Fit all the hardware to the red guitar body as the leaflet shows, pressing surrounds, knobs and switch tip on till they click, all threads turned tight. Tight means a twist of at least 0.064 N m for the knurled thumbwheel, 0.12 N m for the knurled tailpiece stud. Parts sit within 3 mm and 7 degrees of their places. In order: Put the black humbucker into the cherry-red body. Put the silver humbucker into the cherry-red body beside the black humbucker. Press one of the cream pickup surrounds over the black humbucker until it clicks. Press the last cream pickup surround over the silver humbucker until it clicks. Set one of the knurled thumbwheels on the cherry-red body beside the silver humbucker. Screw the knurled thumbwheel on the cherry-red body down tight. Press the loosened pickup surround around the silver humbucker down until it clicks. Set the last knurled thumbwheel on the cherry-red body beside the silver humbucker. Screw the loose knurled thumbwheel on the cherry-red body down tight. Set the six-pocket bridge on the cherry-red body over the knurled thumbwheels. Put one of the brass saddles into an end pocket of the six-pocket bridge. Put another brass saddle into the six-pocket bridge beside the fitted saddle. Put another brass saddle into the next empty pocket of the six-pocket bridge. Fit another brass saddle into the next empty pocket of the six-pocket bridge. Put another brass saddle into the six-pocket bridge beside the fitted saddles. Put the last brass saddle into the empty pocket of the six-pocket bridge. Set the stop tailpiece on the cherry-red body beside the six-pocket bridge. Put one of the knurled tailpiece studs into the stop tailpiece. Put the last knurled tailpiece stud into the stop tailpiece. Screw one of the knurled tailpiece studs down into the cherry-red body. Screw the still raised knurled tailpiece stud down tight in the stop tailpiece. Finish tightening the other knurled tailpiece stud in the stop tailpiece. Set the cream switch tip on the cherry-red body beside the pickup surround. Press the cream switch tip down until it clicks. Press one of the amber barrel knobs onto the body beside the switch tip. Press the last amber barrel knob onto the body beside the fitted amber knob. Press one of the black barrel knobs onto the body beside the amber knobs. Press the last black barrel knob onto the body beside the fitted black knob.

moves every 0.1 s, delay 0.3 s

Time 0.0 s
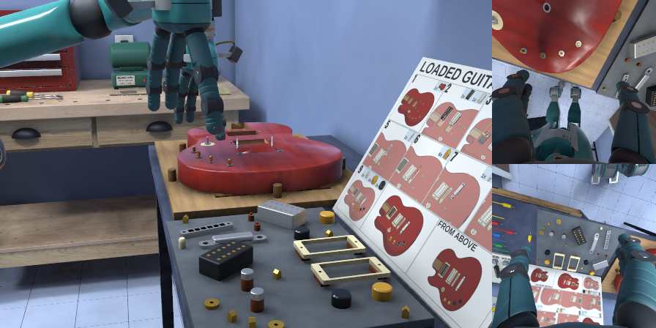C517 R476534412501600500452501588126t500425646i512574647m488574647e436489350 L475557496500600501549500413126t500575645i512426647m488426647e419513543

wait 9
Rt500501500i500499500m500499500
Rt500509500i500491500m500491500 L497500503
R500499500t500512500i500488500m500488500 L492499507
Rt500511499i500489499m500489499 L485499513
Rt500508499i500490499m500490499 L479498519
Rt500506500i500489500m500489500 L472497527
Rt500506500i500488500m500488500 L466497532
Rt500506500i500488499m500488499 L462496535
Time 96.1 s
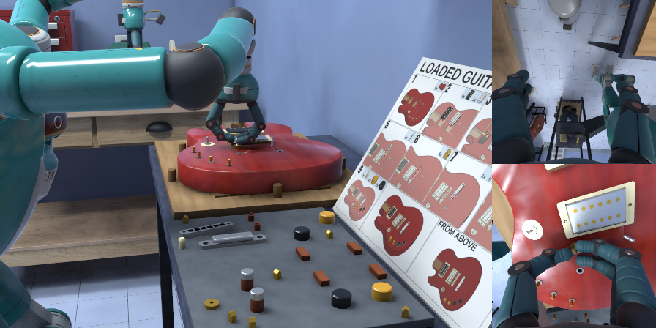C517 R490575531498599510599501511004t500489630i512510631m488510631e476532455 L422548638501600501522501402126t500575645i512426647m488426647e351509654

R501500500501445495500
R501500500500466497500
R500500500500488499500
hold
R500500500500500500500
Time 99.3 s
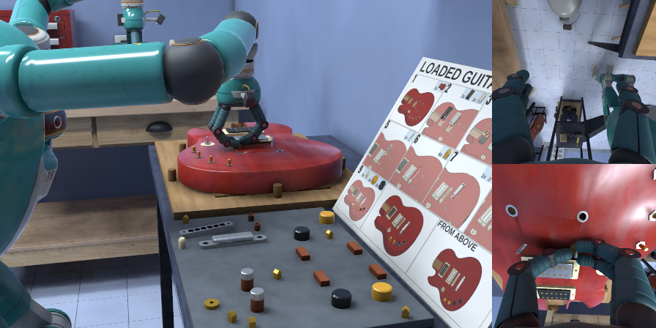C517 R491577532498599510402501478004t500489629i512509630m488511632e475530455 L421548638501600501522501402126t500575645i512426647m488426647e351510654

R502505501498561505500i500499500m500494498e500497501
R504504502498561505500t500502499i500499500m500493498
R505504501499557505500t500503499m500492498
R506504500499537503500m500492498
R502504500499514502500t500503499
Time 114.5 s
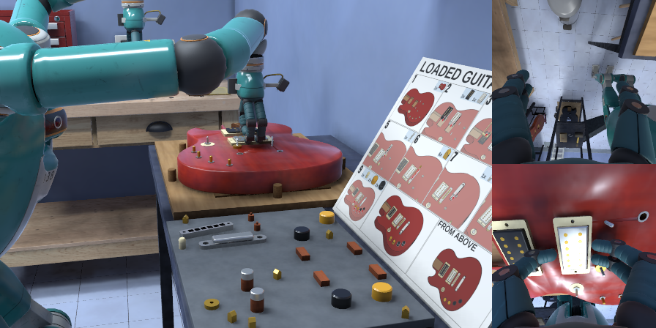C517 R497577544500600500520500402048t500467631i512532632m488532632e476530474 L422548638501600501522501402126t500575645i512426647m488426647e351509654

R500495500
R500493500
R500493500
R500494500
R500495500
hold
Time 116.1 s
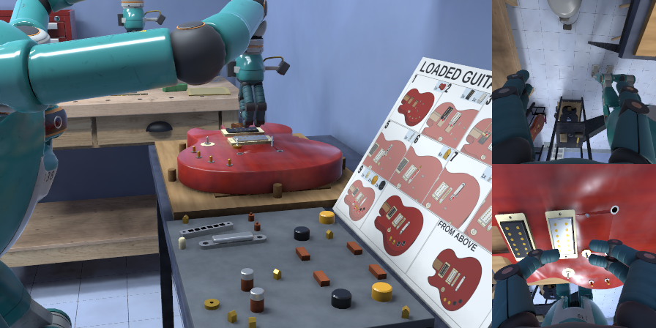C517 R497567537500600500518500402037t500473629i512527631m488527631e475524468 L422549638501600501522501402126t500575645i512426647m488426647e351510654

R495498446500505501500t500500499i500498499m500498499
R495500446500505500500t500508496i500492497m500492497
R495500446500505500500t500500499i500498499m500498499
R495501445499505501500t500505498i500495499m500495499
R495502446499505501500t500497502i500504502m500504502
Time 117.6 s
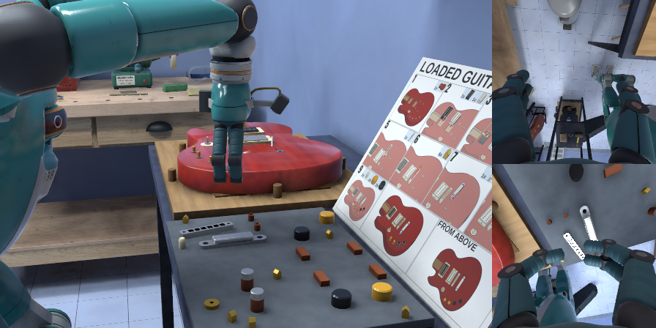C517 R489569449500600501489501401026t500478629i512521631m488521631e436516397 L422549638501600501522501402126t500575645i512426647m488426647e351509654

R494510446500504500500
R495511448500504500500
R495512451499504500500
R495515459499503500500
R496517469500502500500e494502498
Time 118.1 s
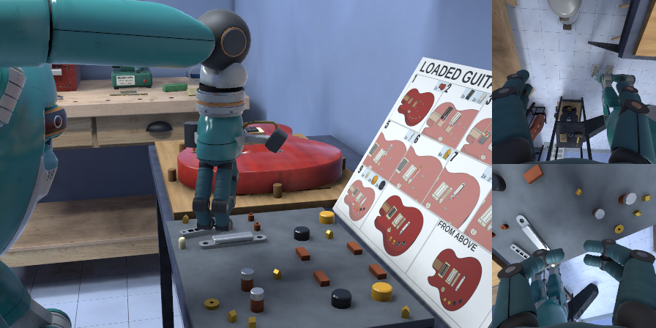C517 R486574420500600500480500402026t500478629i512521631m488521631e418510391 L422548638501600501522501402126t500575645i512426647m488426647e351509654

R498518482
R500516492
R500512498
R500507500
R500503500
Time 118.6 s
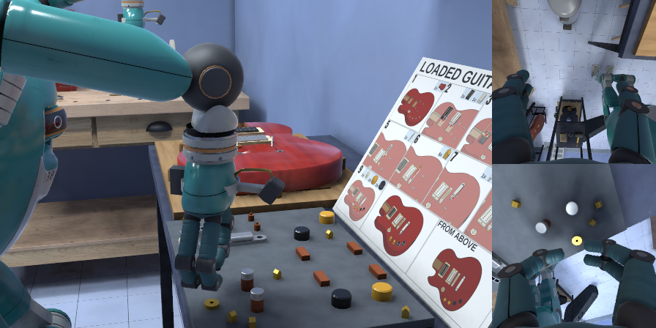C517 R484583400500600501475501403026t500478629i512521631m488521631e413509390 L422549638501600501522501402126t500575645i512426647m488426647e351509654

R500501500
hold
hold
R500504501
R500509501
R500509501
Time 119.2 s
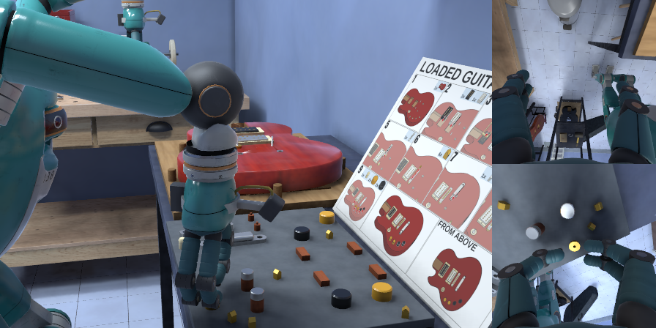C517 R484586399500600500475500403026t500478629i512521631m488521631e413509390 L422548638501600501522501402126t500575645i512426647m488426647e351509654

R500507500
R500505500
R500503500
R500502500
R500502500
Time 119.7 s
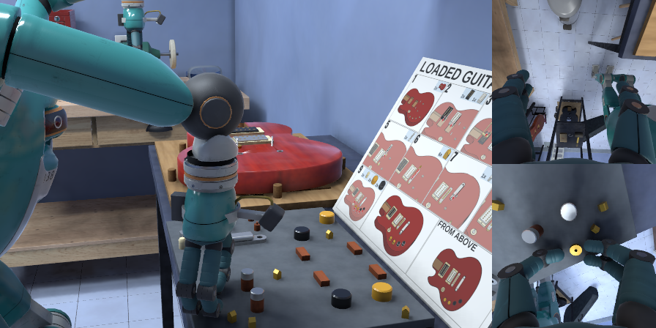C517 R484590400500600500475500403026t500478629i512521631m488521631e414510390 L422548638501600501522501402126t500575645i512426647m488426647e351509654

hold
hold
Rt500507500i500495500m500495500
hold
Ri500495500m500495500
Ri500495500m500495500
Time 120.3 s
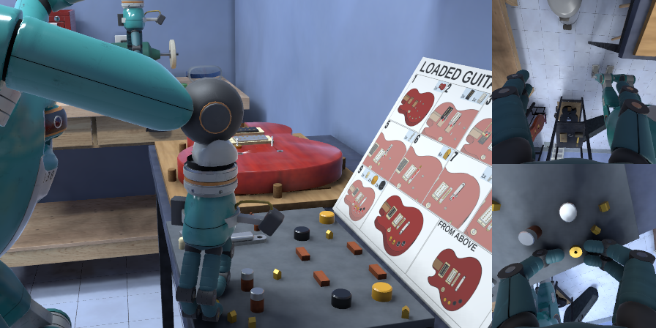C517 R484591400500600500475500403026t500478629i512521631m488521631e414510390 L422548638501600501522501402126t500575645i512426647m488426647e351509654

Rt500502500i500495500m500495500
Rt500502500i500495500m500495500
Rt500503500i500495500m500495500
Rt500498500i500495500m500500499
Rt500500499i500499499m500499499
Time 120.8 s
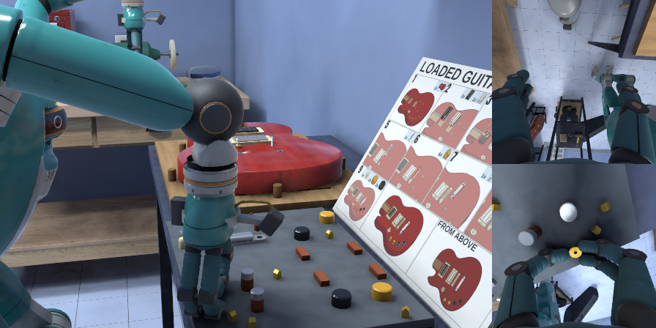C517 R484591400500600500475500403011t500485629i512513630m488513631e414510390 L422548638501600501522501402126t500575645i512426647m488426647e351509654

Rt500501499
Rt500502499m500498500
hold
hold
R500495500
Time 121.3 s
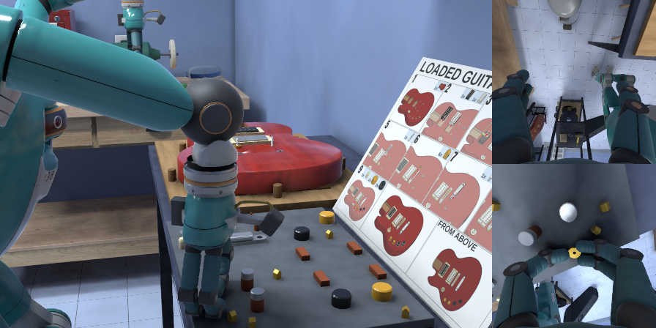C517 R484591400500600500475500403009t500485629i512511630m488512630e414510390 L422548638501600501522501402126t500575645i512426647m488426647e351509654

R500488500t500502500m500498499
R500480501i500499500
R501474503
R503475511500497500500
R505479521500494500500
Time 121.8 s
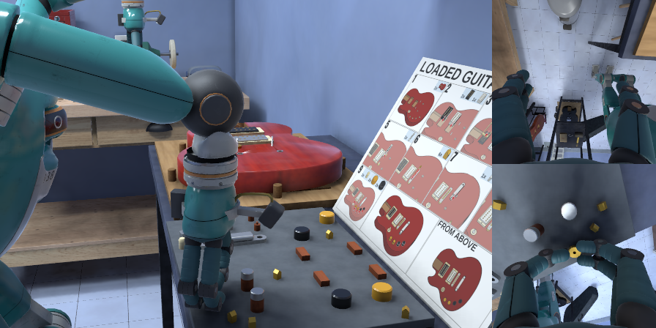C517 R484587400500600500475500403009t500486629i512511630m488511631e414510390 L422548638501600501522501402126t500575645i512426647m488426647e351509654

R506484532500490500500i500498499m500498499
R508486540500487500500
R509488547500484500500
R510490551500481501500
R510491552500479501500
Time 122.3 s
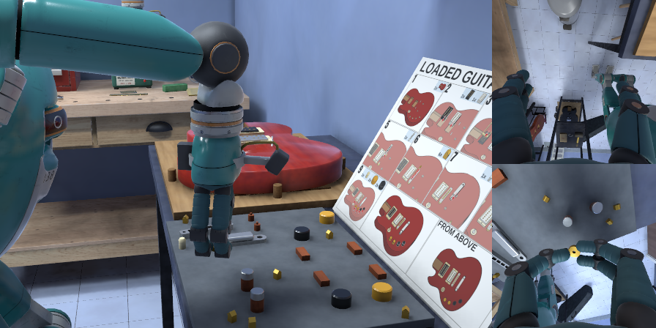C517 R486576411500600500487500401008t500486630i512511630m488511630e414509391 L422548638501600501522501402126t500575645i512426647m488426647e351509654

R510490552500479500500
R510490552501479500500
R510491552501478500500e535508517
R510492550500478500500e536509520
R509492549500478500500e537510524
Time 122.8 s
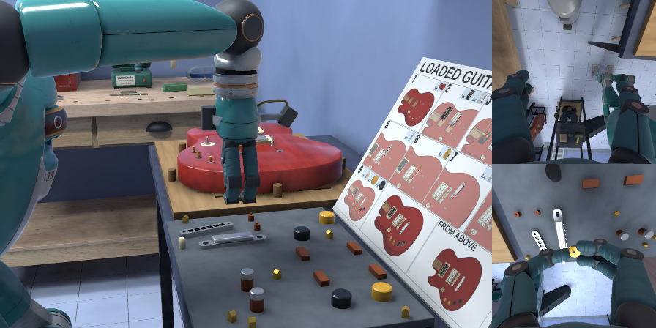C517 R491570438500600499523499403008t500486630i512511630m488511630e430515394 L422548638501600501522501402126t500575645i512426647m488426647e351509654

R508494549500478501500e535509526
R509494549500478500500e534506530
R509495549501478500500e532506532
R509496549501478500500e530506535
R509497549500477500500e528504537
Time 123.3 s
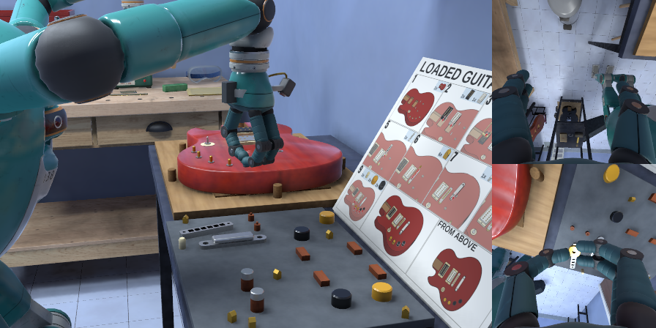C517 R496566466500600499561500421008t500486630i512511630m488511630e450520407 L422549638501600501522501402126t500575645i512426647m488426647e351509654

R509498549500478500500
R509498551500478500500
R509500552500478500500
R509501553501478500500
R510501552501479499500
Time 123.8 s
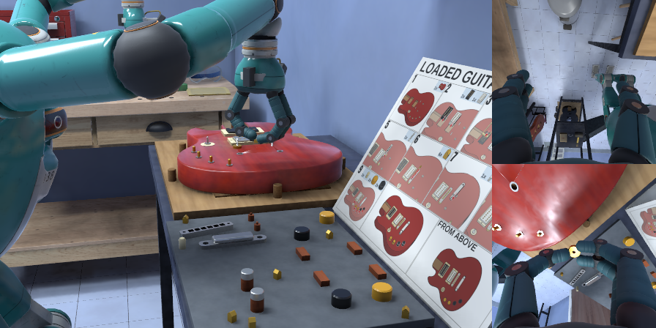C517 R501564493500600500588500453008t500486630i512511630m488511630e466523427 L422548638501600501522501402126t500575645i512426647m488426647e351509654

R509502551500481499500
R509505549500483500500
R508507543500486500500
R506509534500489499500
R504511523501492499500
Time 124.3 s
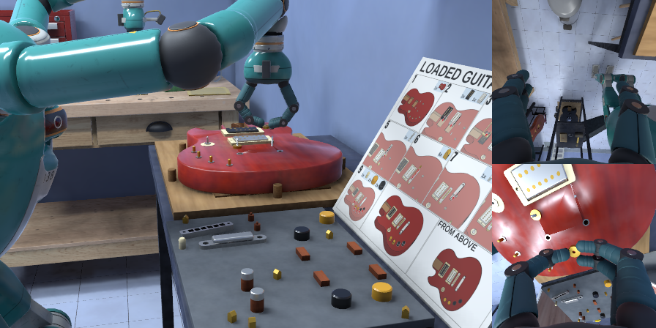C517 R506565521500600500600500490008t500486630i512511630m488511630e475524453 L422548638501600501522501402126t500575645i512426647m488426647e351509654

R502512513
R501510505500499500500
R500506501
R500503500
hold
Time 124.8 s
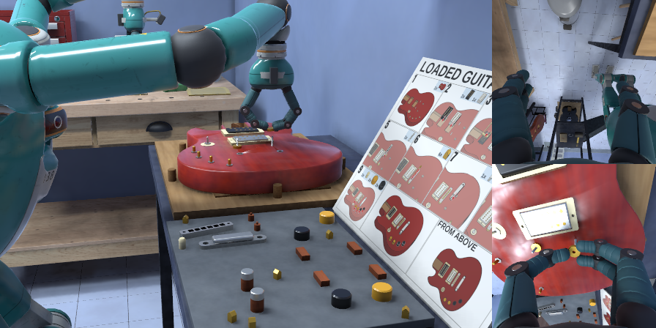C517 R508570535500600500600500506008t500486630i512511630m488511630e476526470 L422548638501600501522501402126t500575645i512426647m488426647e351509654

hold
hold
R501500500501500504500
R501501501501500508500
R501501501501500508500
R501501500501500506500
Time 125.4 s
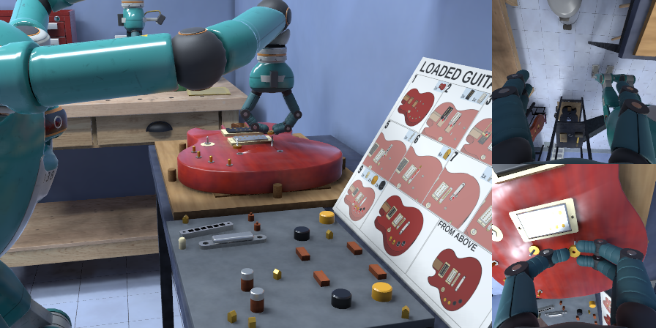C517 R508571535499600500600501506008t500486630i512511630m488511630e476527470 L422548638501600501522501402126t500575645i512426647m488426647e351509654

R501501500500500504500
R501502500500500502500t500502499i500499500
hold
hold
R500501500
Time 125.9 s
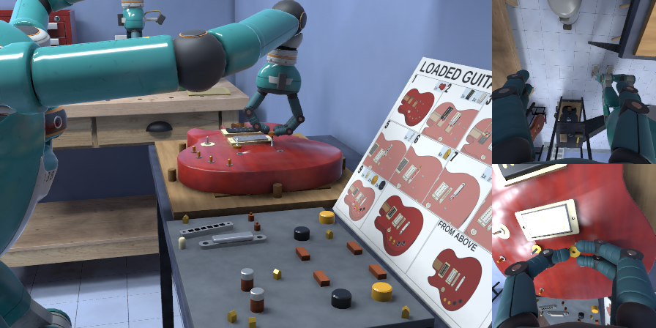C517 R509572535488599501599512506008t500486630i512511630m488511630e476528474 L422548638501600501522501402126t500575645i512426647m488426647e351509654

hold
hold
hold
R500502500
R500505500
R500508500
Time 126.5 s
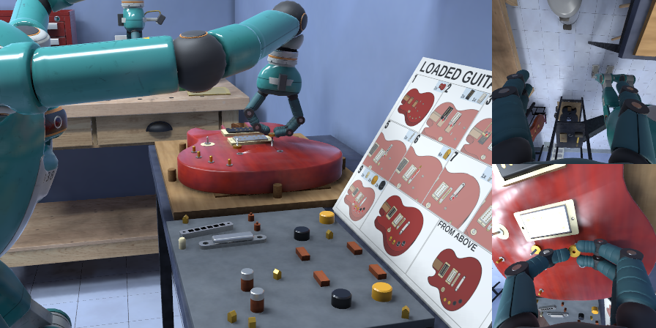C517 R509572535488599502599512506008t500486630i512511631m488511630e476528474 L422548638501600501522501402126t500575645i512426647m488426647e351509654

R500510500
R500509500
R500507500
hold
R500501500
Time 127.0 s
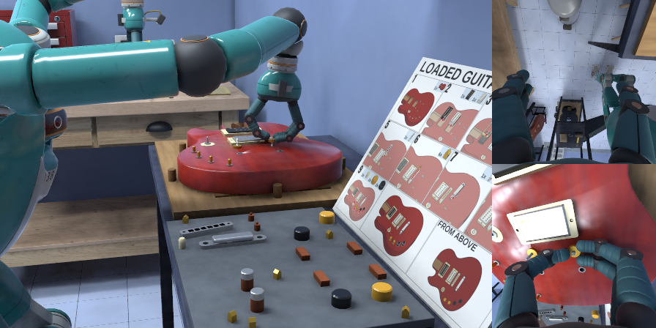C517 R509576535488599502599512506008t500486630i512511631m488511630e476530473 L422548638501600501522501402126t500575645i512426647m488426647e351509654

hold
hold
Rt500501500
Rt500500501i500499500m500499500
Rt500498500i500502500m500502500
Rt500497500i500503500m500503500
Rt500495500i500505500m500505500
Rt500496500i500506500m500506500
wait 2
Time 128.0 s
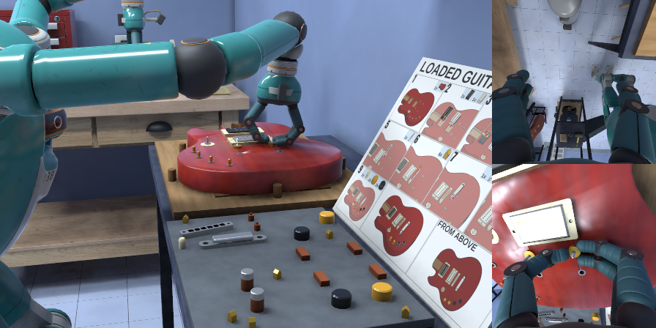C517 R509577535487599502599512506011t500484629i512512631m488512630e476531473 L422549638501600501522501402126t500575645i512426647m488426647e351509654

hold
hold
R500497500
R500493500
R500492500
hold
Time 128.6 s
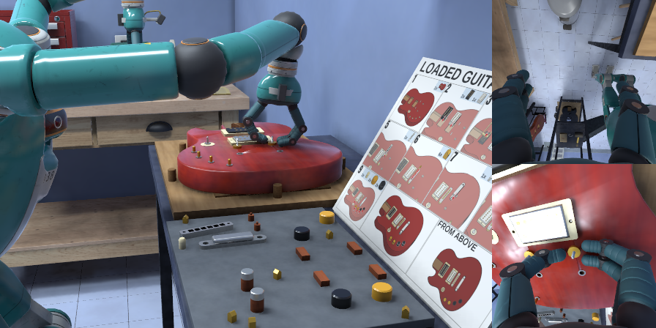C517 R509577535488599502599512506021t500480629i512518631m488518631e476531473 L422548638501600501522501402126t500575645i512426647m488426647e351509654

hold
hold
R500501499502500498500t500506500i500495500m500495500
R499501499504500495500
R498501499506500493500t500505500i500495500m500495500
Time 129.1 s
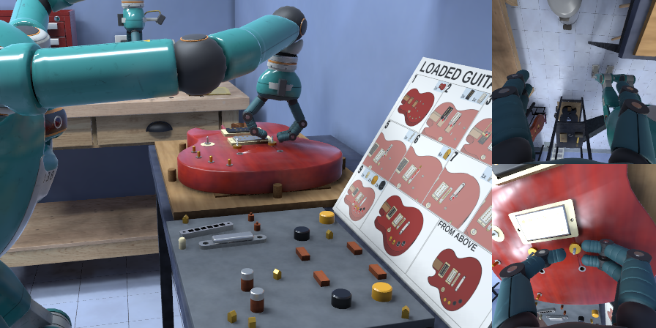C517 R509575535488599502599512506021t500480629i512518631m488518631e476530473 L422548638501600501522501402126t500575645i512426647m488426647e351509654

R498500500506497493500t500503500i500495500m500495500
R499500499505479494500t500503500i500496500m500496500
R500500499503458495500t500498500i500499500m500499500
R500500499501449496500t500504497i500496498m500496498
R500501499500452496500t500502500i500499500m500499500
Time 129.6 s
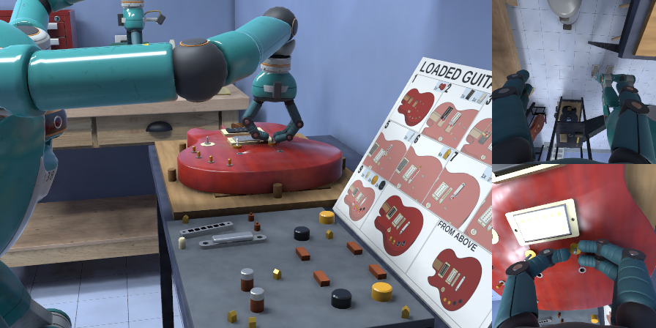C517 R508575535497600509600503508009t500487630i512513631m488512631e476531466 L422548638501600501522501402126t500575645i512426647m488426647e351509654

R500505500500470497500t500504498i500496498m500497498
R500509500500493500500t500500502i500500501m500501501
R500507500500523502500t500500501
R500504501499547504500t500499502
R500504501499557505500i500502501
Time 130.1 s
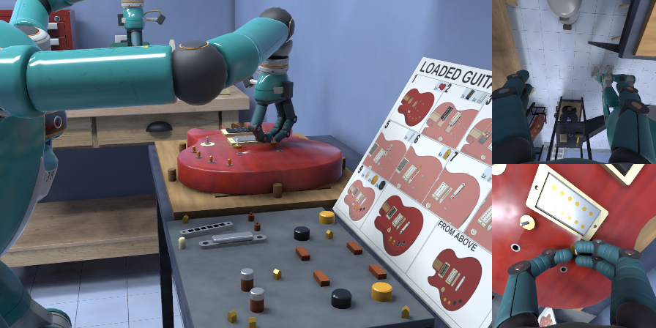C517 R508576535498599510567494574002t500490628i512509630m488509630e476532464 L422548638501600501522501402126t500575645i512426647m488426647e351509654

R500504501499560506500t500498502m500502502
R500504501499560506500t500498503e500498501
R501504501498560506500i500502501m500502503
R501504501498561506500t500497503
R501505501499561505500i500502501m500503503
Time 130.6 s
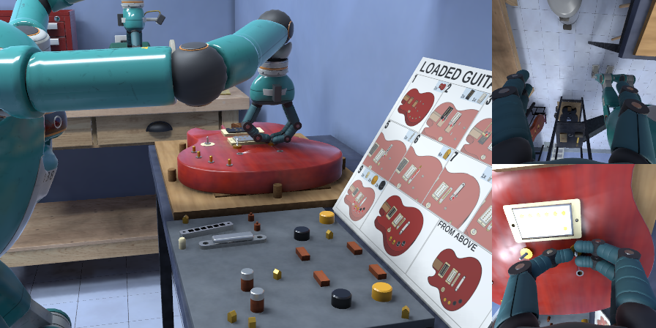C517 R508577535498599511600501506001t500491628i512508630m488508629e476532464 L422548638501600501522501402126t500575645i512426647m488426647e351509654

R501505501499560505500m500503503
R502505501499560506500i500503501
R502505501499560506500m500504503
R502505500498560505500i500503502m500504504
R502505500498560506500t500497502
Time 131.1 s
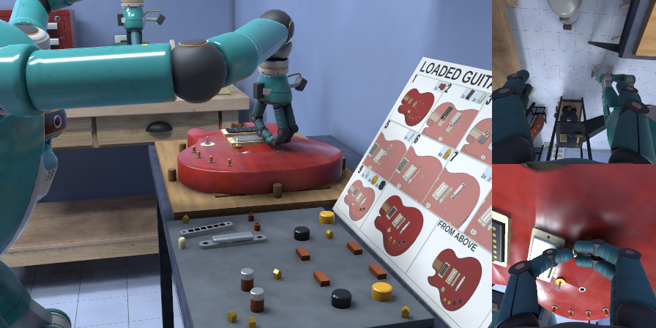C517 R508576536499599510550510414001t500490629i512509630m488508630e476531465 L422548638501600501522501402126t500575645i512426647m488426647e351509654

R502505499499561506500
R502505499499560505500
R501505498498560505500
R501505498498560506500
R501505498499561506500i500503502
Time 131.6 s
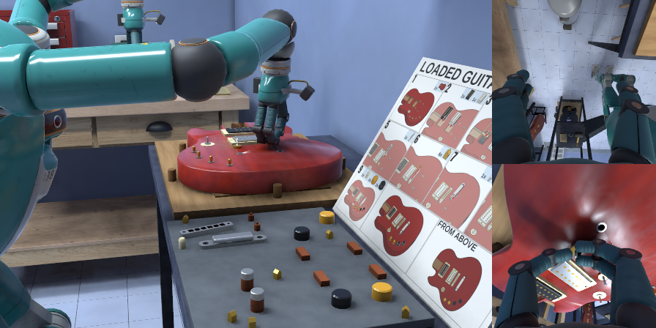C517 R509576536498599511445508417003t500489630i512509630m488509631e476531465 L422548638501600501522501402126t500575645i512426647m488426647e351509654

R501505498499561505500m500503502e500498497
R500506498498560505500i500503503e500497498
R499506498498560506500
R499506499499560506500
R499506499499560506500m500502501
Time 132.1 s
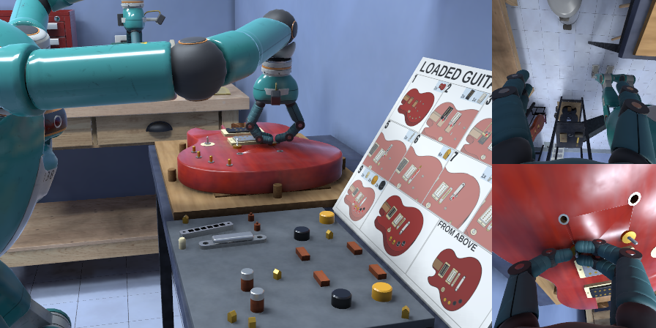C517 R510576535498599511401497513004t500489629i512510630m488510631e476530465 L422548638501600501522501402126t500575645i512426647m488426647e351509654

R499506499499560506500
R499505500498561506500t500497503
R499505500498556505500m500501501
R500501500499536503500i500502502
R500497500500510501500
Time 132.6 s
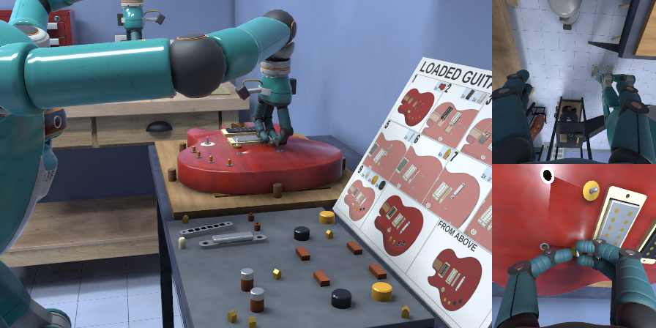C517 R509576534498599511467489594004t500489629i512510631m488511631e476529463 L421548638501600501522501402126t500575645i512426647m488426647e351509654

R501497500500479499500t500498502m500500501
R501498500501454496500t500500501i500499499m500499499
R501499500501443495500t500502499i500498498m500498499
R501500500501441495500t500502498
R501500501501441495500m500499499
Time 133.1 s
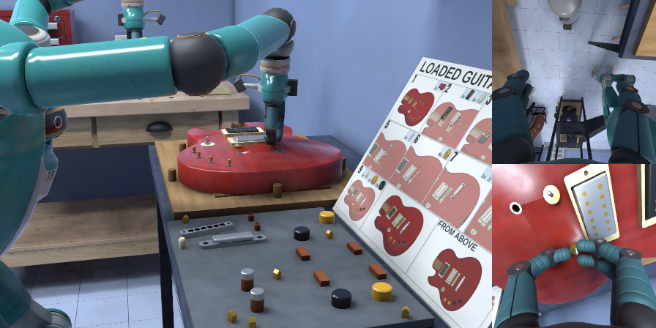C517 R509576534498599510505490599007t500487632i512512633m488511632e476528464 L422548638501600501522501402126t500575645i512426647m488426647e351509654

R501500502501441495500
R501500502501442495500
R501500502501441495500
R500500501501441495500
R500500501501441495500
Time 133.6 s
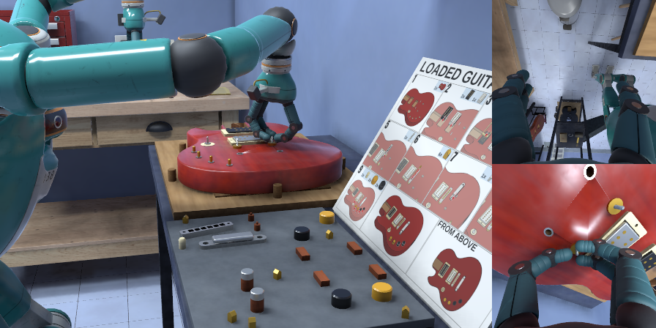C517 R509575535498599510414493550004t500489630i512510631m488510631e476529465 L422548638501600501522501402126t500575645i512426647m488426647e351509654

R499500501501441495500
R499500502502441495500
R499500501502441495500
R499500501501441495500
R498500500501441494500
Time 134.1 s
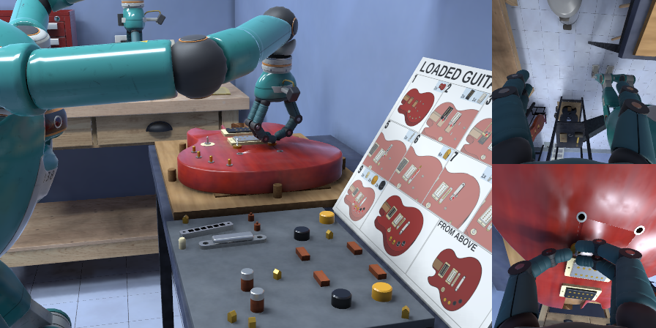C517 R510575536498599510416504446003t500489630i512510631m488509630e476530466 L422548638501600501522501402126t500575645i512426647m488426647e351509654

R498500500501441495500
R499501499501441495500
R499501500501441495500
R499500499501441495500
R499500499502441495500
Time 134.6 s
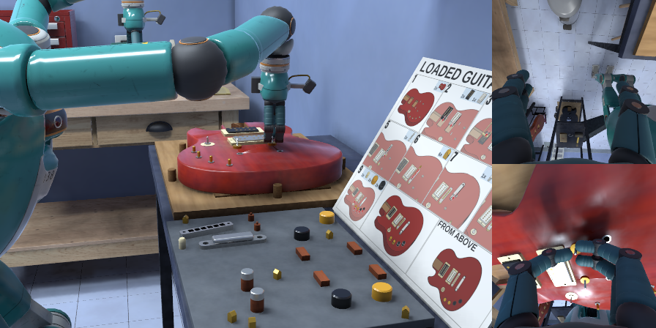C517 R509575536498599510512510401003t500489630i512510631m488509630e476530466 L422548638501600501522501402126t500575645i512426647m488426647e351509654

R499500499502442495500
R499500499501441495500
R500500498501441495500
R500500499501441495500
R501500499501441495500
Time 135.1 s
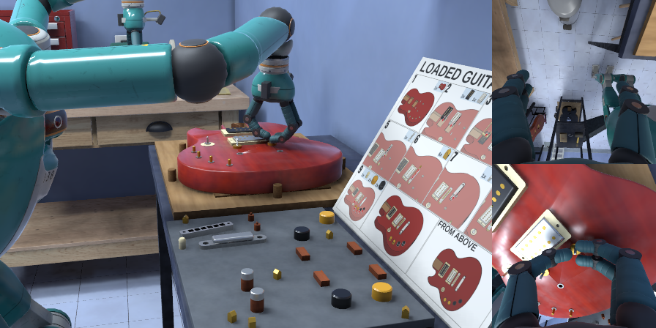C517 R508575535498599510594505466003t500489630i512510631m488509630e476531465 L422548638501600501522501402126t500575645i512426647m488426647e351509654

R501500499501445495500
R500501499501466497500
R500501499500488499500
R500500500500498500500
hold
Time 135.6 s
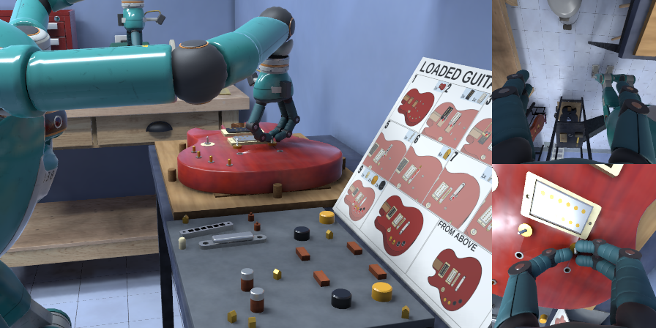C517 R508575535498599510574495567003t500489630i512510631m488509630e476531464 L422548638501600501522501402126t500575645i512426647m488426647e351509654

R500501500
R500505500
R500509500500504501500
R500507500499524502500
R500506501499547504500
